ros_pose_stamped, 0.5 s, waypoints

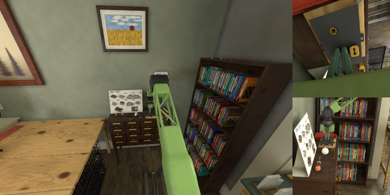R 1013 -180 43, 0 0 -100, -98 22 0, 8. Camera 28 168 744, 86 -26 -43, -29 -96 0
pose: {position: {x: 1.0132, y: -0.1803, z: 0.0434}, orientation: {x: 0.625, y: -0.781, z: -0.001, w: 0.001}}
gripper: {position: 0.0076}

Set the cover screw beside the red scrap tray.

pose: {position: {x: 1.0125, y: -0.1797, z: 0.0443}, orientation: {x: 0.804, y: -0.594, z: 0.000, w: 0.000}}
gripper: {position: 0.0000}
